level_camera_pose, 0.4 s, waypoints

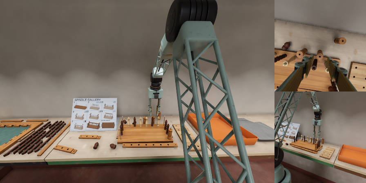R 160 490 754, 1 100 -2, 100 -1 5, 50. Base. Head -21 20. Camera 1482, 0 34 94, 100 0 0
R540623439501600498600499505050 B500500500 E500500

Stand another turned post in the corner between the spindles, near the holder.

R539633440500600501600500502050
